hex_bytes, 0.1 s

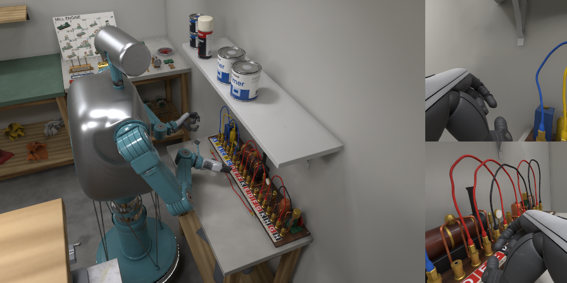R 104 1069 1073, 70 56 45, 65 -23 -72, 4, tips 18 33 107, 18 61 108, 6 44 73. L -39 1027 1345, 88 47 11, -15 48 -87, 9, tips 18 -30 107, 18 -64 107, 6 -43 74. Base. Camera 1131, 2 65 76, 100 -3 0

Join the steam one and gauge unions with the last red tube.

7898817CD83A6C7737F378008008008008008008008008007DC81E8177C96CC876E87800800800800800800800800800800800800
